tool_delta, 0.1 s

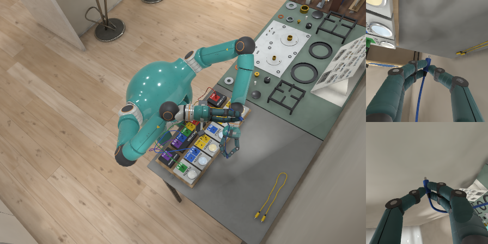R 70 857 479, 99 11 -9, -7 95 31, 3, tips 0 -10 144, 12 8 146, -12 10 146. L 49 1341 530, -23 58 -78, 96 2 -27, 3, tips 0 11 145, 12 -8 146, -12 -11 147. Base. Camera 1475, -12 87 48, 99 13 0

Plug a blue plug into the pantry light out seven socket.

R500500500500500500497t500515492i500489495m500487494 L500500500500500500497t500485493i500511495m500513495
